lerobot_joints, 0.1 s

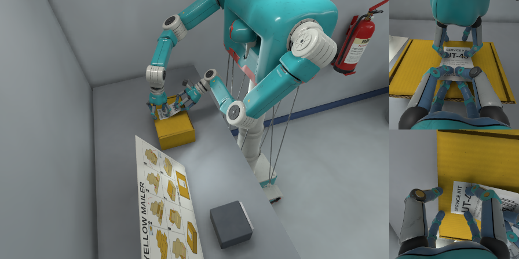R joints 63 17 -71 68 61 -77 -76, 496 -47 102, 11 1 -99, -76 65 -7, 61, tips 0 -36 123, 36 0 123, 0 38 123, -36 0 123. L joints 38 1 -82 88 -23 -93 -132, 404 -45 112, 86 2 -50, 38 -69 61, 8, tips 0 11 123, 11 0 123, 0 -11 124, -9 0 122. Torso joints 678. Base. Camera 545 787 891, -16 -64 -75, -95 31 -6
{"right_j1.pos": 63.2, "right_j2.pos": 16.6, "right_j3.pos": -71.1, "right_j4.pos": 68.3, "right_j5.pos": 60.8, "right_j6.pos": -77.4, "right_j7.pos": -76.2, "right_grip.pos": 48, "right_thumb_x.pos": 0.0, "right_thumb_y.pos": -36.2, "right_thumb_z.pos": 123.3, "right_index_x.pos": 36.2, "right_index_y.pos": 0.0, "right_index_z.pos": 123.3, "right_middle_x.pos": 0.0, "right_middle_y.pos": 38.1, "right_middle_z.pos": 123.2, "right_ring_x.pos": -36.3, "right_ring_y.pos": 0.0, "right_ring_z.pos": 123.1, "left_j1.pos": 38.0, "left_j2.pos": 0.7, "left_j3.pos": -82.0, "left_j4.pos": 87.6, "left_j5.pos": -23.2, "left_j6.pos": -92.7, "left_j7.pos": -131.7, "left_grip.pos": 7, "left_thumb_x.pos": 0.0, "left_thumb_y.pos": 10.9, "left_thumb_z.pos": 122.8, "left_index_x.pos": 11.1, "left_index_y.pos": 0.0, "left_index_z.pos": 123.3, "left_middle_x.pos": 0.0, "left_middle_y.pos": -10.7, "left_middle_z.pos": 123.9, "left_ring_x.pos": -8.8, "left_ring_y.pos": 0.0, "left_ring_z.pos": 122.3, "t1.pos": 677.9, "forward.pos": 0.0, "left.pos": 0.0, "turn_left.pos": 0.0}

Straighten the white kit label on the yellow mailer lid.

{"right_j1.pos": 62.1, "right_j2.pos": 16.7, "right_j3.pos": -71.8, "right_j4.pos": 67.8, "right_j5.pos": 59.4, "right_j6.pos": -75.6, "right_j7.pos": -76.0, "right_grip.pos": 47, "right_thumb_x.pos": 0.0, "right_thumb_y.pos": -36.2, "right_thumb_z.pos": 122.7, "right_index_x.pos": 50.9, "right_index_y.pos": 0.0, "right_index_z.pos": 125.4, "right_middle_x.pos": 0.0, "right_middle_y.pos": 36.7, "right_middle_z.pos": 124.2, "right_ring_x.pos": -36.3, "right_ring_y.pos": 0.0, "right_ring_z.pos": 123.2, "left_j1.pos": 38.1, "left_j2.pos": 0.5, "left_j3.pos": -81.9, "left_j4.pos": 87.3, "left_j5.pos": -23.1, "left_j6.pos": -92.5, "left_j7.pos": -131.8, "left_grip.pos": 11, "left_thumb_x.pos": 0.0, "left_thumb_y.pos": 13.9, "left_thumb_z.pos": 122.8, "left_index_x.pos": 13.6, "left_index_y.pos": 0.0, "left_index_z.pos": 123.4, "left_middle_x.pos": 0.0, "left_middle_y.pos": -13.2, "left_middle_z.pos": 123.6, "left_ring_x.pos": -16.9, "left_ring_y.pos": 0.0, "left_ring_z.pos": 122.7, "t1.pos": 677.3, "forward.pos": 0.0, "left.pos": 0.0, "turn_left.pos": 0.0}
